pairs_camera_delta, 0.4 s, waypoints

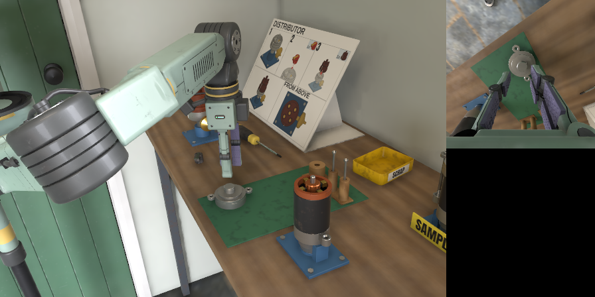R 11 30 799, 9 89 46, 16 -46 87, 36. Base. Camera 497, -9 -88 -47

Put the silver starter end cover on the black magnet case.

position x=+1 y=+44 z=+27 rotation rx=+0.4 ry=+0.0 rz=+0.1 | base forward=+0 left=+0 turn_left=+0.0
